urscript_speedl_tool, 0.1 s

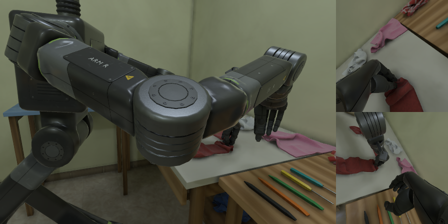R 272 197 519, 0 100 0, 42 0 91, 37, tips 15 21 124, 21 73 125, 4 73 125, -12 73 122, -28 75 109. L 262 322 721, -3 100 -1, -92 -3 -39, 0, tips 14 -40 126, 22 -54 127, 3 -52 127, -12 -47 122, -28 -49 109. Base. Camera 1139, 1 26 96, 100 -4 0

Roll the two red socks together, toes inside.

speedl(in_tool([0.000, 0.000, 0.000, 0.00, 0.00, 0.00]), a=5) # right
rq_move(156) # right
set_thumb([0.000, 0.000, 0.000]) # right
set_index([0.000, 0.000, 0.000]) # right
set_middle([0.000, 0.000, 0.000]) # right
set_ring([0.000, 0.000, 0.000]) # right
set_little([0.000, 0.000, 0.000]) # right
speedl(in_tool([-0.001, 0.004, 0.000, 0.00, 0.00, 0.00]), a=5) # left
rq_move(255) # left
set_thumb([0.011, -0.144, -0.069]) # left
set_index([-0.008, 0.076, -0.038]) # left
set_middle([-0.001, 0.051, -0.017]) # left
set_ring([0.000, 0.000, 0.000]) # left
set_little([0.000, 0.000, 0.000]) # left
set_base([0.000, 0.000, 0.00])
